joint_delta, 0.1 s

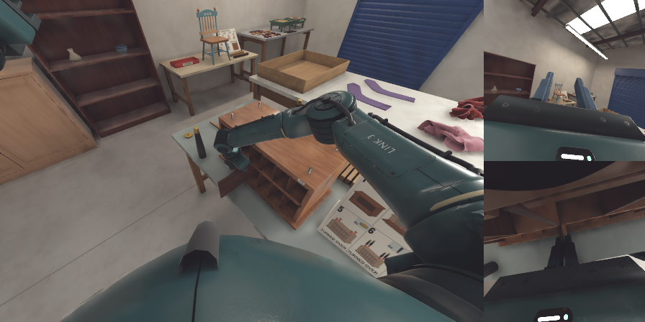R joints 86 7 -121 68 79 -72 129, 545 -104 119, 18 -33 -93, -87 -49 0, 5. L joints 71 68 -52 129 -11 -50 85, 521 260 667, 89 -9 45, -10 -100 0, 42. Torso joints 381. Base. Head -11 47. Camera 108 -15 648, 67 -12 -73, -18 -98 0

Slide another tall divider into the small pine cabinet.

R503508499498495498492495 L500501500501500499501500
